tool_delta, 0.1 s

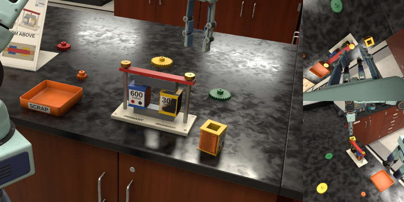R 143 372 1018, 1 100 -1, 74 -1 -67, 46. Base. Camera 649, 2 48 87, 100 -5 0

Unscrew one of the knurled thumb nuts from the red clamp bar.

R500500510500501502500 B500500500
